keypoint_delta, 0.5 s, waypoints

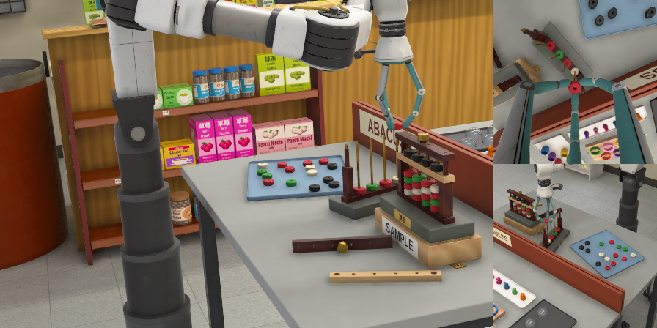R 309 436 1759, 1 100 0, 67 0 74, 22, tips 0 -16 198, 14 8 199, -17 10 199. Base. Camera 1468, -2 28 96, 100 8 0

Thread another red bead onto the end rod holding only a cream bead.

R499550500511500511490500490t500511497i482491493m518490493 B500500500
